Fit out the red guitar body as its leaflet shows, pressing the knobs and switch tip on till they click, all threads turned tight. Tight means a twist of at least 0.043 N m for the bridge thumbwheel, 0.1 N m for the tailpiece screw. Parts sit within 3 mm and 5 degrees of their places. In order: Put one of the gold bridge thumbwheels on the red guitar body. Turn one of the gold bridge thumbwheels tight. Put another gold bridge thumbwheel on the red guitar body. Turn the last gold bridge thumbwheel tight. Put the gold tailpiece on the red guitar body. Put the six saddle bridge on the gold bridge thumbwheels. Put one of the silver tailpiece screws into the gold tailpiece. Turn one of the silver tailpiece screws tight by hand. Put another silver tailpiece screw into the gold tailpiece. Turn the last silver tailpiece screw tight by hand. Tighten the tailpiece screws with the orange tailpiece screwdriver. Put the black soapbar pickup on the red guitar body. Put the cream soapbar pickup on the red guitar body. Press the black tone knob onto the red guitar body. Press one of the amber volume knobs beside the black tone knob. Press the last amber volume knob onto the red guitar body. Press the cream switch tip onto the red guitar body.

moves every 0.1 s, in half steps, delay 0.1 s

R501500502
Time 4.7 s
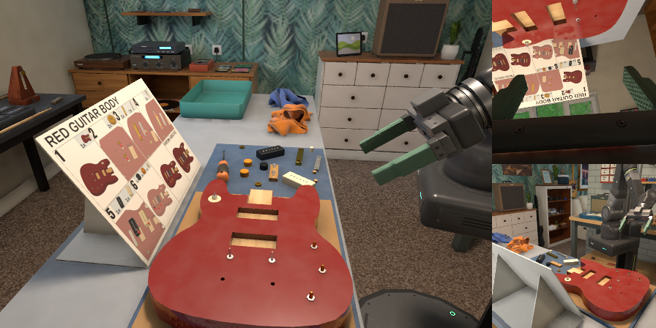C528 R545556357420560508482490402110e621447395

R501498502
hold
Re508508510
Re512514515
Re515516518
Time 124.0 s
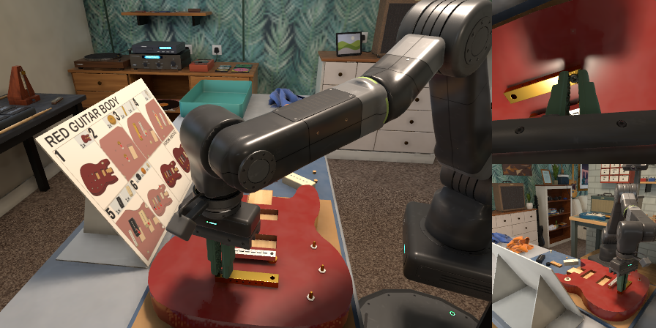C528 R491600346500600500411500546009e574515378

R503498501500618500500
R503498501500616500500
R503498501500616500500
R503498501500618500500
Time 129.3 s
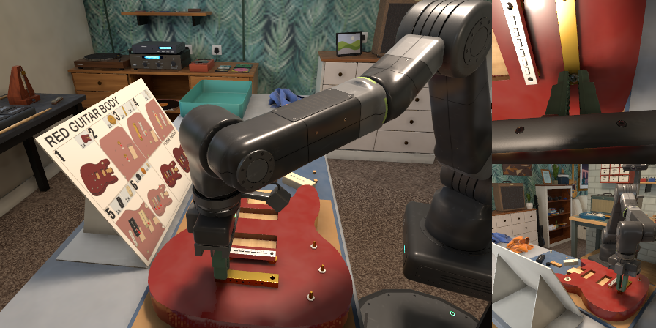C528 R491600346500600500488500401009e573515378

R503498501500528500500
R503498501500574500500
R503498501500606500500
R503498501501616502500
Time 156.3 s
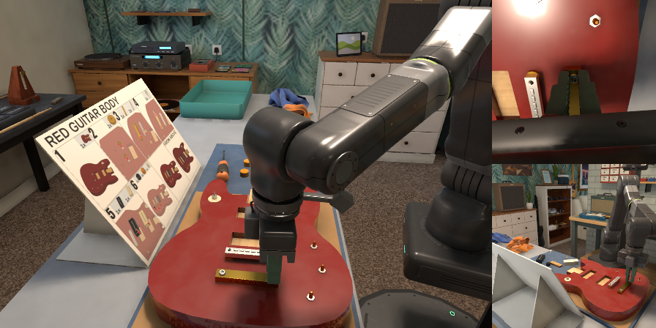C528 R511600343500600500496500400010e588504380

R501498502500594500500
R501498502500614500500
R503500501501616502500
R503498501501616502500
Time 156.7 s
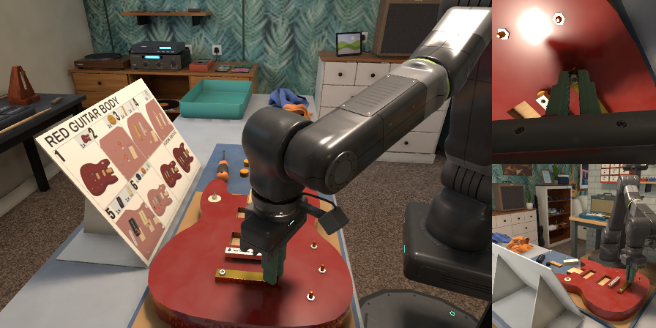C528 R511600343500600500433500426010e587504380

R503498501500618500500
R501498502500618500500
R501498502500618500500
R503498501498618501500
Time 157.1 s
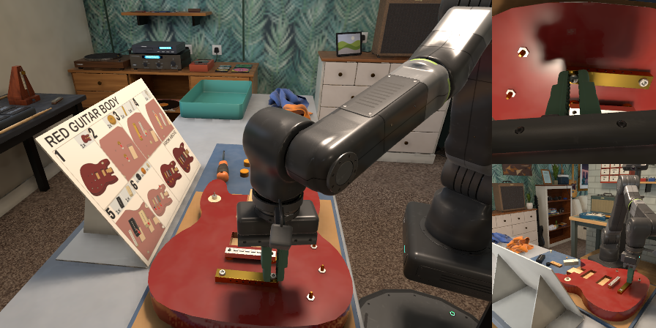C528 R511600343500600500400500506009e588504380

R503498501498616501500
R503498501500616500500
R503498501500618500500
R503498501500618500500
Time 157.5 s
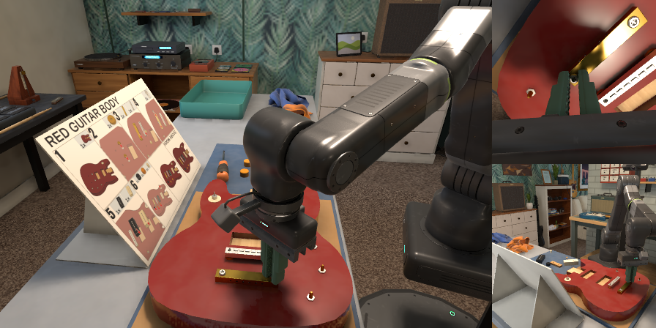C528 R511600343500600500442500581009e588504380

R503498501500618500500
R503498501500618500500
R503498501500616500500
R503498501500616500500
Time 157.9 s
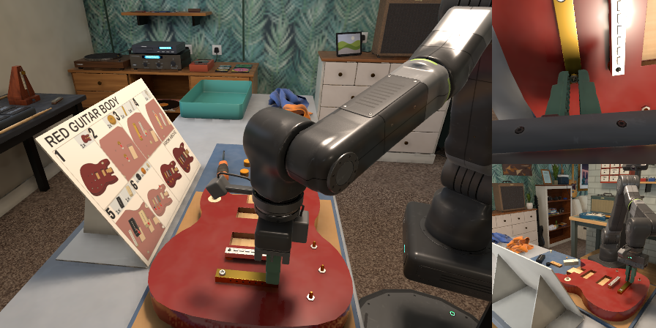C528 R511600343500600500527500596009e588504380

R503498501498618501500
R503498501498618501500
R503498501500618500500
R503498501500618500500
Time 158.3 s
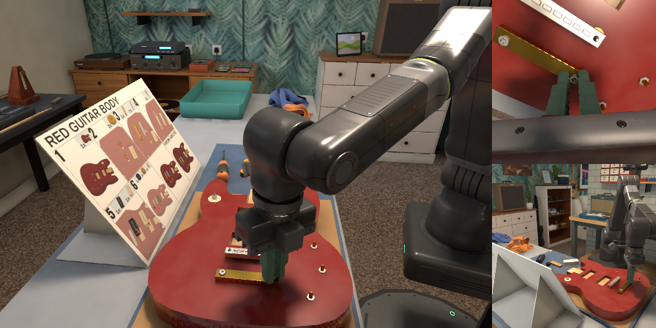C528 R511600343500600500592500539010e588504380

R503498501500616500500
R503498501500616500500
R503498501500610500500
R503498501500568500500
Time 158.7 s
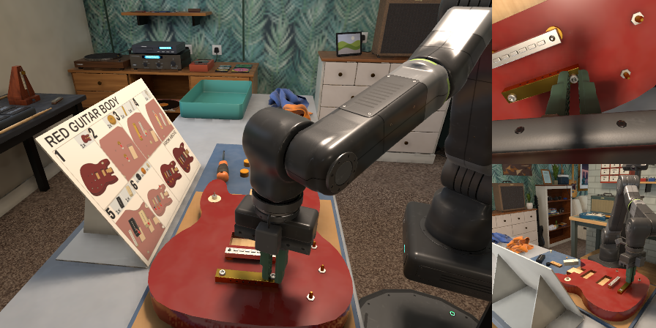C528 R511600343500600500589500454009e587504380

R503498501500524500500
hold
hold
R503498501500500500510
R503498501500500500509
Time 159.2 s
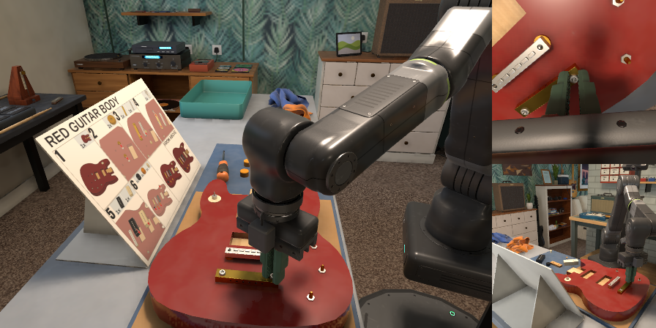C528 R511600343500600500577500437009e587504380

hold
hold
R501498502500492500500
R501498502500450500500
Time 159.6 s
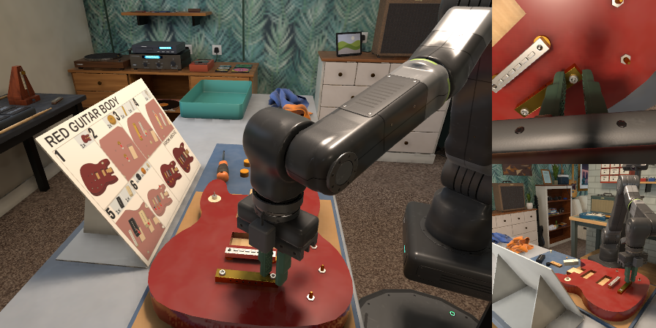C528 R511600343500600500577500437018e588504380

R501498502500406500500
R503498501500386500500
R503500501500382500500
R501500502498382501500
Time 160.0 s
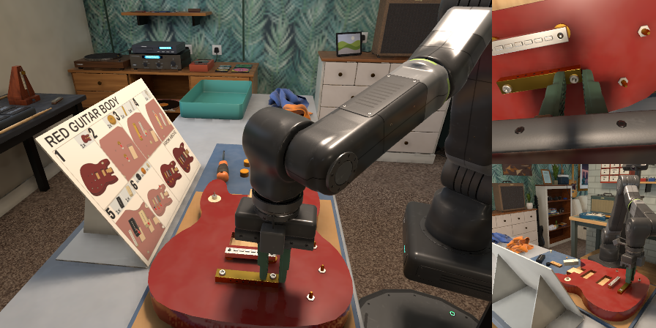C528 R511600343500600501600500491018e588504380

R500498500500384500500
R503498501500384500500
R503498501500382500500
R501498502500382500500
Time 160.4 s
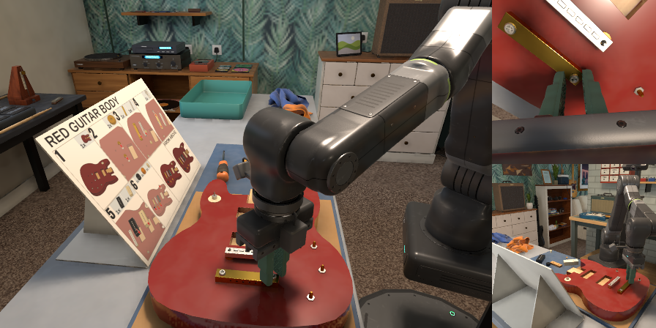C528 R511600343500600500570500571018e588504380

R501498502500382500500
R503498501500382500500
R503498501500384500500
R503498501500384500500
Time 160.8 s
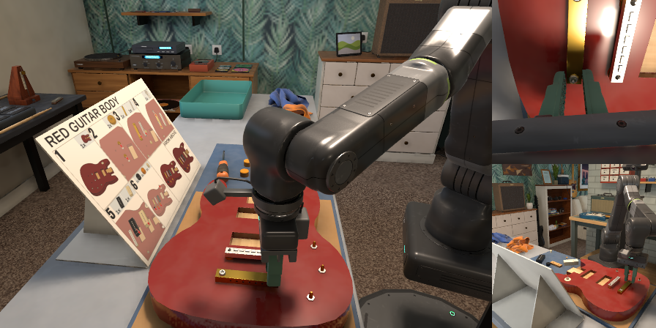C528 R511600343500600500488500599018e588504381

R501500502500382500500
R501498502500382500500
R502498499500382500500
R503498501501382502500
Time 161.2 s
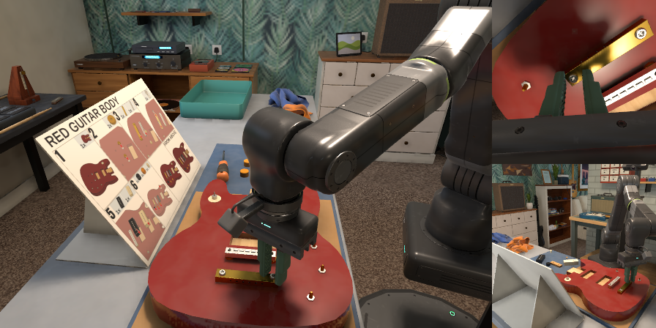C528 R511600343500600500415500553018e587504380

R503500501501384502500
R503498501500384500500
R501498502500382500500
R501498502500382500500
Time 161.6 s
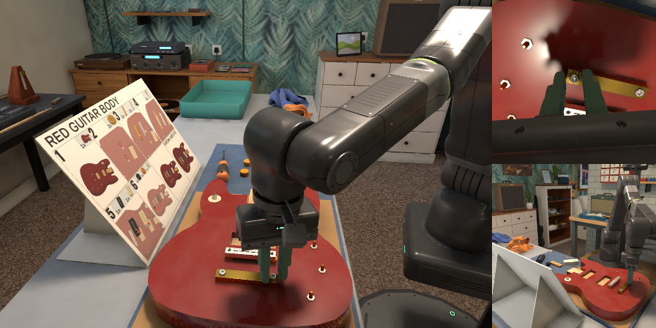C528 R511600343500600500406500467018e588504380

R503498501500382500500
R502498499500384500500
R503498501500392500481
R501500502500432500500
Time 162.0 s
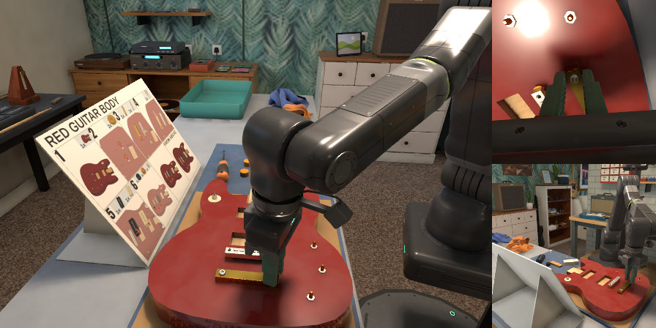C528 R511600343500600500466500406018e587504380

R501498502500476500500
hold
hold
hold
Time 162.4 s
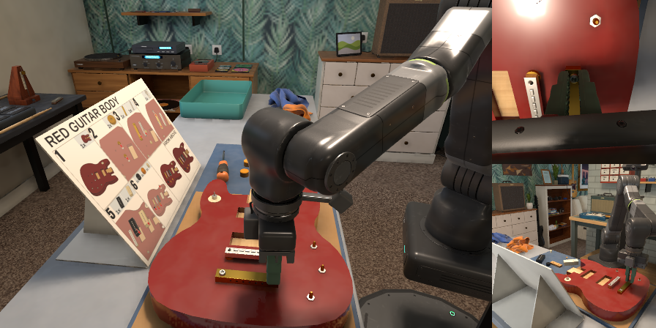C528 R511600343501600500496500400010e587505380

R503498501501508502500
R503498501501550502500
R503498501500594500500
R503498501498614501500
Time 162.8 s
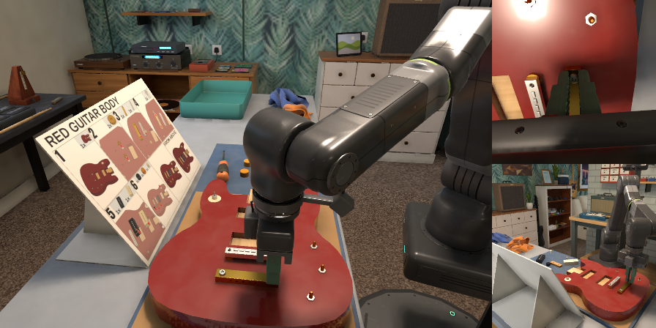C528 R511600343500600500480500402010e588504380

R503498501500616500500
R503498501500616500500
R503498501500618500500
R503498501500618500500
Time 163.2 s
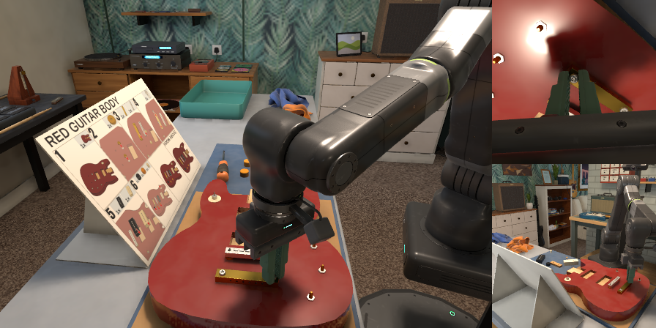C528 R511600343500600500412500452010e588504380

R503498501500616500500
R503498501500616500500
R503498501500618500500
R501498502500618500500
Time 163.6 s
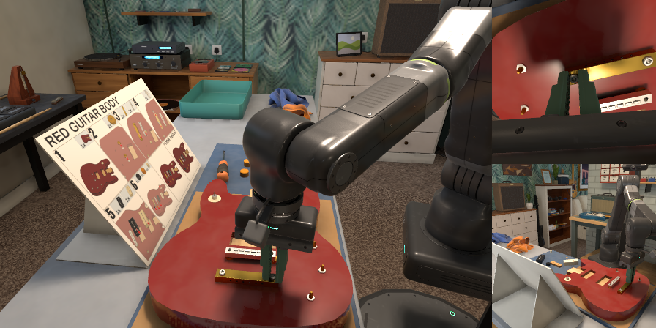C528 R511600343500600500408500538010e588504380

R501498502500618500500
R501498502498618501500
R503498501499618503500
R503498501500618500500
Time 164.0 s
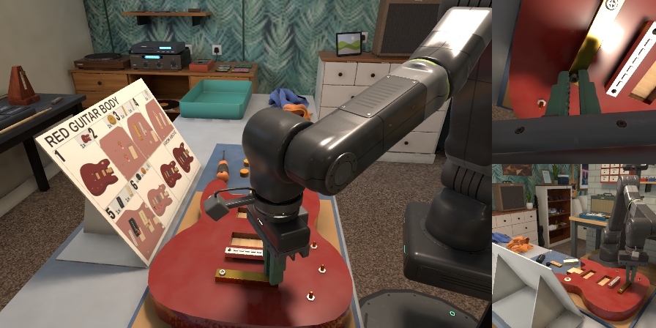C528 R511600343500600500472500596010e587504380

R503498501500616500500
R501498502500616500500
R501498502500618500500
R501498502500618500500
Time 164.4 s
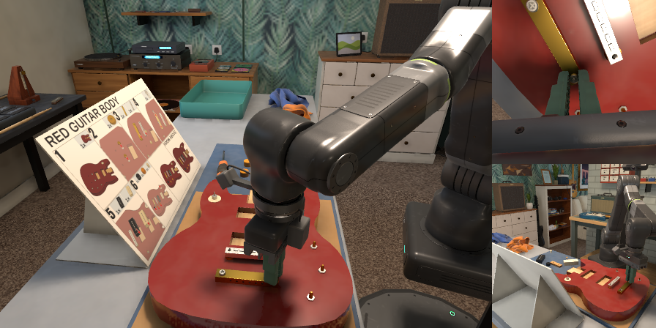C528 R511601343500600500557500582010e588504380

R501498502500618500500
R501498502500618500500
R503498501501616502500
R503498501501616502500
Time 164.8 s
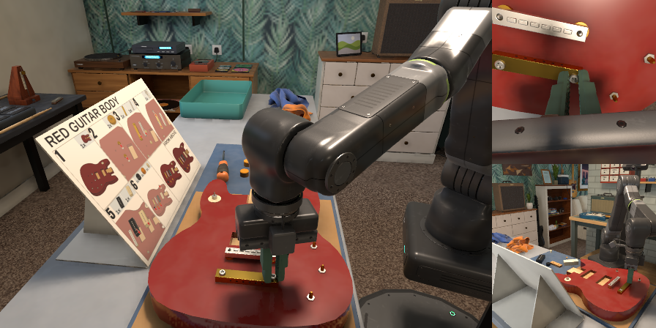C528 R511601343500600500600500506010e587505380

R503498501500610500500
R503498501500568500500
R503498501500524500500
hold
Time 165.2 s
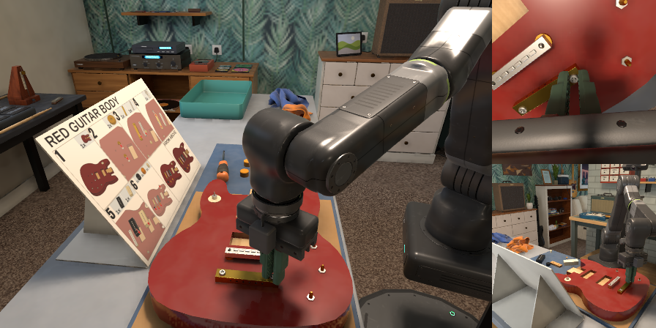C528 R511601343500600500579500438010e587504380

hold
R501498502500500500510
R501498502500500500508
hold
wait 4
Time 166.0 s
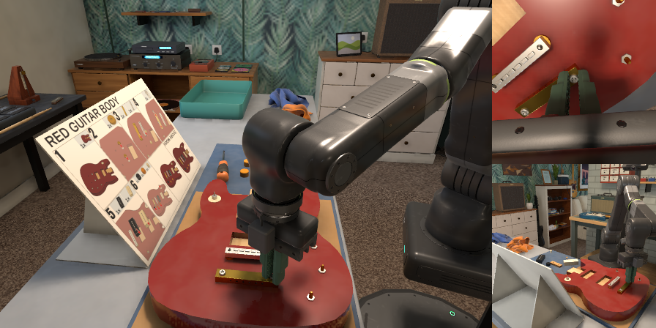C528 R511601343500600500577500436010e587505380

R503498501
R503498501500492500500
R503498501500450500500
R503498501500406500500
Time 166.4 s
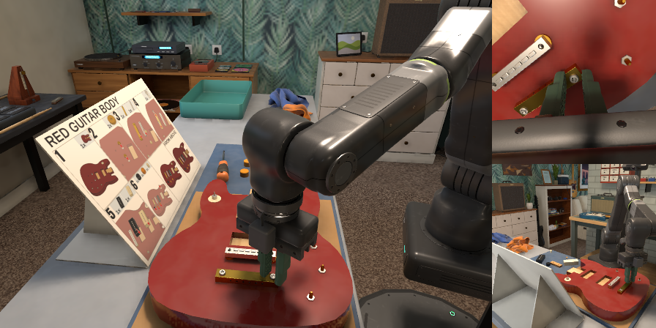C528 R511600343500600500582500442018e587505380

R503498501500386500500
R501498502500382500500
R501498502500382500500
R503498501500384500500
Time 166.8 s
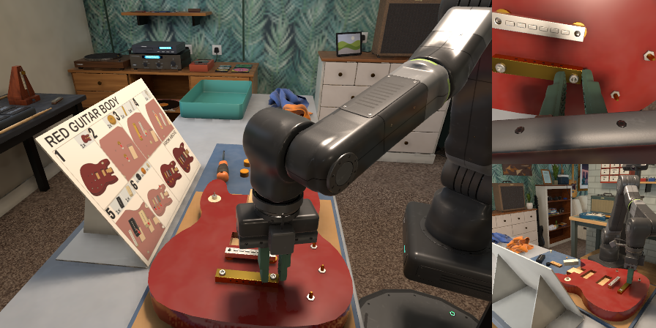C528 R511600343500600501597500524018e588504380

R503498501500384500500
R503498501500382500500
R501500502499382498500
R501500502499382498500
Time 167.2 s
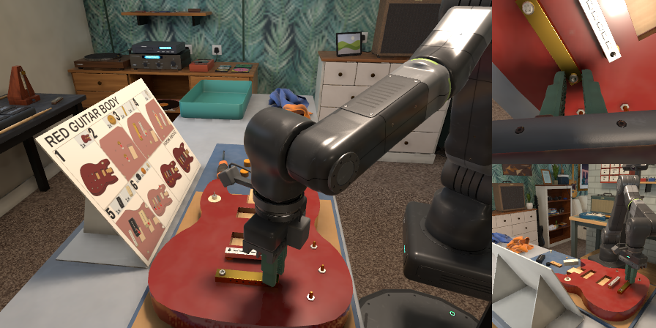C528 R511600343500600500542500591018e588504380

R500498500500382500500
R502498499500384500500
R503498501500384500500
R503498501500382500500
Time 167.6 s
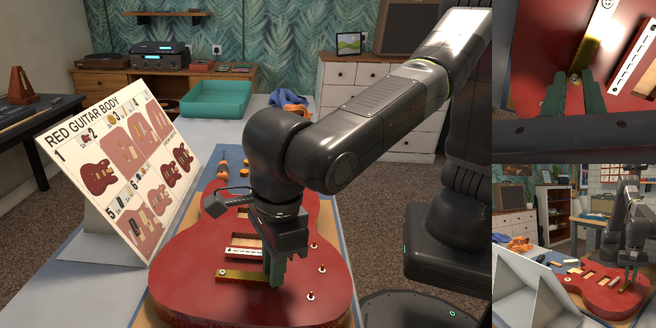C528 R511600343500600500456500590018e587505380

R503498501500382500500
R503498501500382500500
R501498502500382500500
R501498502500384500500
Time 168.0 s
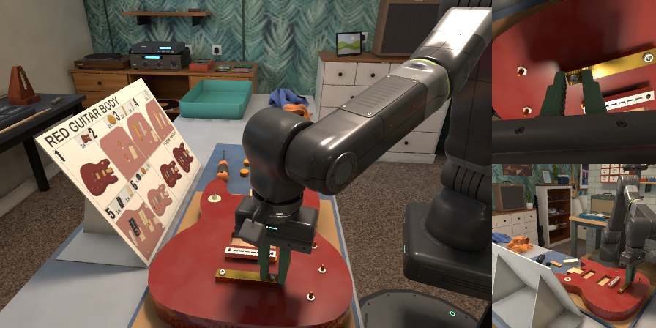C528 R511600343500600500402500522018e587504380

R501500502500384500500
R503498501500382500500
R503498501498382501500
R503498501498382501500
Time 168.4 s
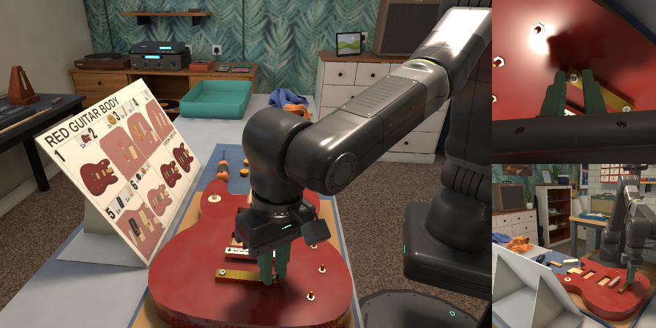C528 R511600343500600500422500438018e587505380

R501498502500382500500
R500498500500392500482
R503500501500432500500
hold
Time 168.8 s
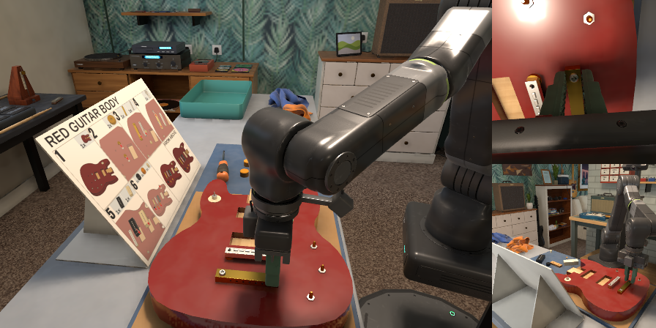C528 R511600343500600500492500400018e587505380

R503498501
hold
hold
R501498502500508500500
R501498502500550500500
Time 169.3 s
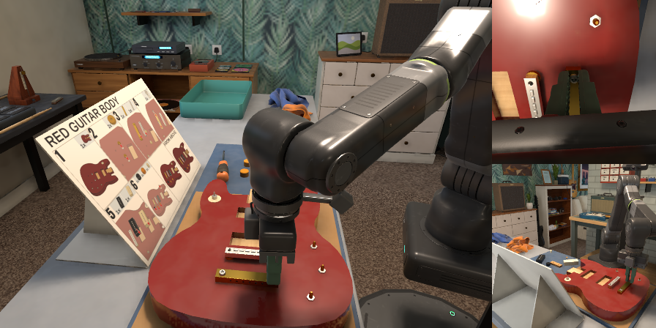C528 R511601343500600500495500400010e587504380

R501498502500594500500
R501498502501612502500
R501498502501616502500
R501498502500618500500
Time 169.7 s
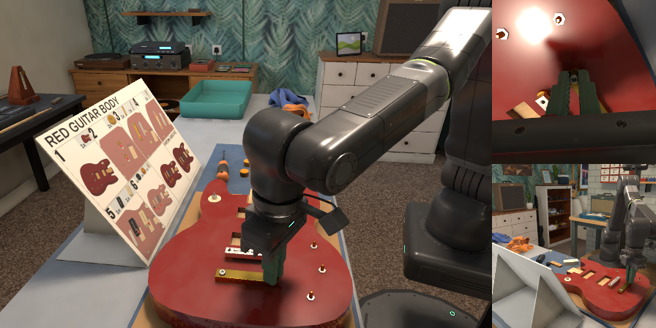C528 R511601343500600500433500426010e587504380

R503498501500618500500
R503498501500618500500
R503498501500616500500
R501498502500616500500
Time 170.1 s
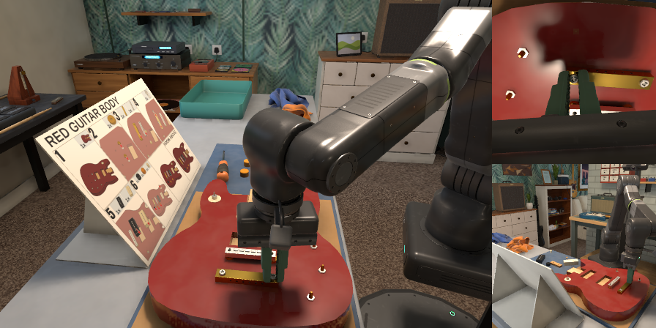C528 R511601343500600500400500506010e588504380

R501498502500618500500
R503498501500618500500
R503498501500618500500
R503496501500618500500
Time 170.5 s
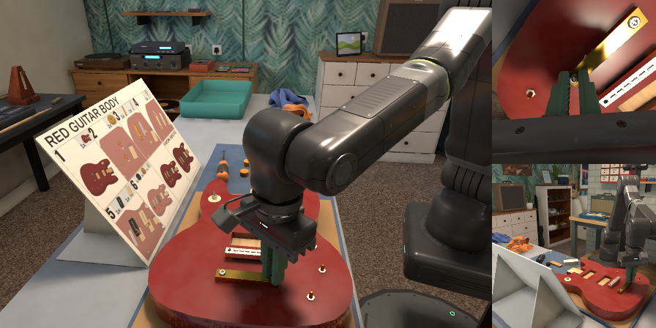C528 R511601343500600500442500582010e587504380

R503496501500618500500
R503496501500616500500
R503496501500616500500
R503496501500618500500
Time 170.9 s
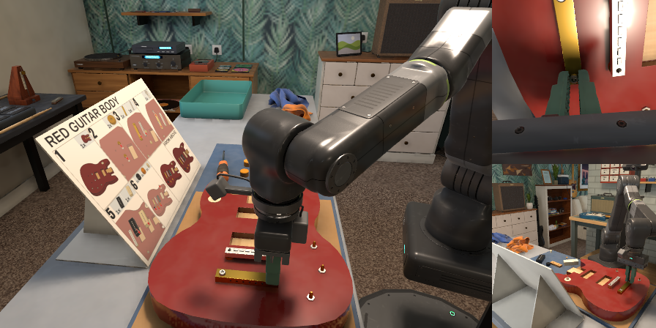C528 R511601343500600500527500596010e587505380

R503496501500618500500
R503496501501618502500
R503496501501618502500
R503496501498616501500
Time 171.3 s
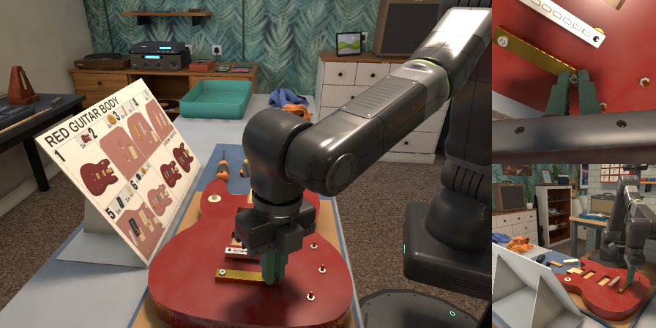C528 R511601343500600501592500539010e587505380

R503496501498616501500
R503496501500618500500
R503496501500610500500
R503496501500568500500
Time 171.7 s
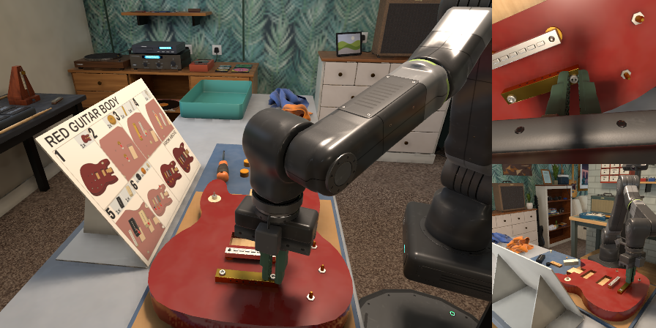C528 R511601343500600500588500453010e587504380

R501496502500524500500
hold
hold
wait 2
R503496501501500502510
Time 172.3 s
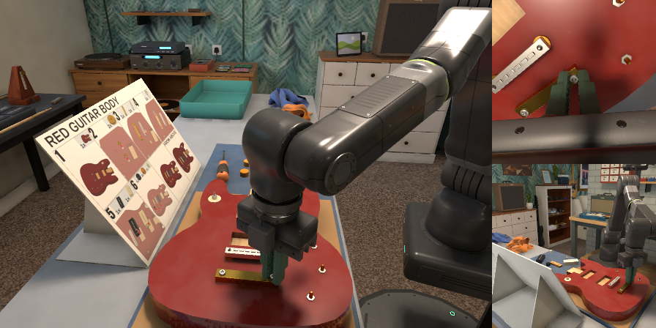C528 R511601343500600500577500437010e587505380

R503496501501500502508
hold
hold
hold
